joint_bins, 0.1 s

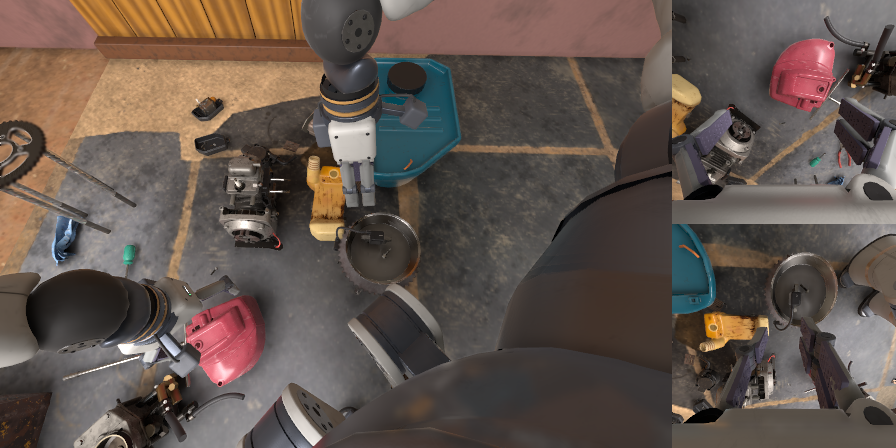R joints 154 56 57 133 -84 -74 26, 351 -213 357, -21 -1 -98, -70 70 15, 40. L joints 158 9 29 122 75 31 -70, 389 117 254, 0 0 -100, 0 100 0, 120. Torso joints 18. Camera 223 -38 727, 26 -25 -93, -69 -73 0

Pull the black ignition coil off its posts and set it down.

done
